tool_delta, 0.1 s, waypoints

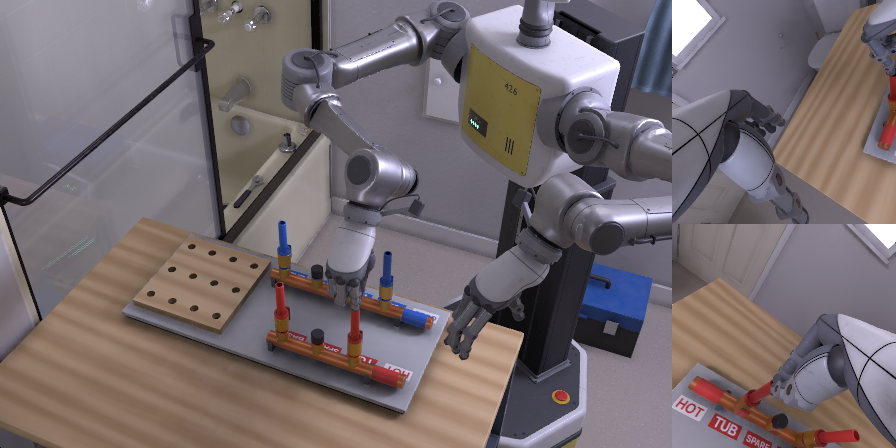R 30 1022 999, 0 100 0, -41 0 -91, 0, tips 17 42 134, 19 54 135, 7 47 74, -11 45 65. L 228 926 856, 0 100 0, 86 0 52, 104, tips 9 10 133, 25 -112 135, 6 -113 135, -11 -113 131. Base. Camera 1230, 0 64 76, 100 0 0

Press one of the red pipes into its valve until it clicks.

R501499517500499502501t502509497i501494497m500500502r500499501 L500501500500500500500 B500500500
